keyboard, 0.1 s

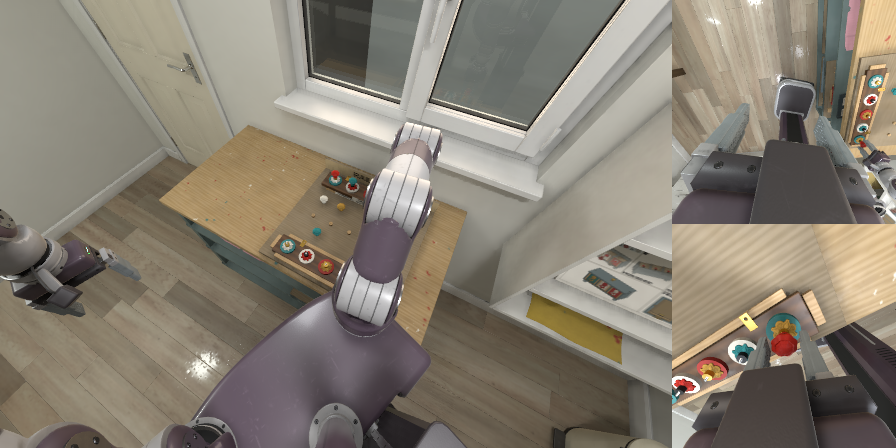R 112 811 279, 0 100 0, 64 0 -77, 44. L -452 488 158, 0 100 0, 73 0 68, 94. Base. Head -43 57. Camera 900, 0 84 54, 100 0 0

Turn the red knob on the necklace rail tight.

R> q12
